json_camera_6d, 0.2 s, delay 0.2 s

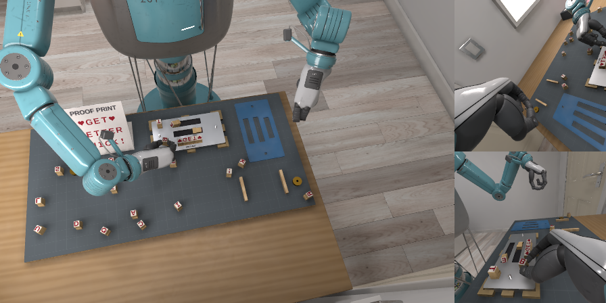R -174 -22 905, 0 -38 93, 100 7 2, 3, tips 16 34 124, 16 59 125, 7 45 63. L 175 -98 823, -5 43 90, 22 -88 43, 0, tips 17 -42 106, 19 -54 107, 7 -44 68. Base. Camera 876, 5 -43 -90
{"right": {"position": [-0.174, -0.022, 0.905], "rotation": [0.069, -0.924, -0.375, 0.998, 0.065, 0.024], "gripper": 0.003, "thumb": [0.016, 0.034, 0.124], "index": [0.016, 0.059, 0.125], "middle": [0.007, 0.045, 0.063]}, "left": {"position": [0.175, -0.098, 0.823], "rotation": [-0.975, -0.214, 0.052, 0.215, -0.878, 0.428], "gripper": 0.000, "thumb": [0.017, -0.042, 0.106], "index": [0.019, -0.054, 0.107], "middle": [0.007, -0.044, 0.068]}, "base": [0.000, 0.000, 0.000]}

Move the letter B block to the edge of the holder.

{"right": {"position": [-0.174, -0.017, 0.905], "rotation": [0.087, -0.923, -0.376, 0.996, 0.071, 0.056], "gripper": 0.000, "thumb": [0.017, 0.046, 0.121], "index": [0.017, 0.048, 0.122], "middle": [0.007, 0.045, 0.063]}, "left": {"position": [0.175, -0.097, 0.823], "rotation": [-0.975, -0.214, 0.052, 0.215, -0.878, 0.428], "gripper": 0.000, "thumb": [0.018, -0.043, 0.106], "index": [0.019, -0.052, 0.106], "middle": [0.006, -0.044, 0.067]}, "base": [0.000, 0.000, 0.000]}
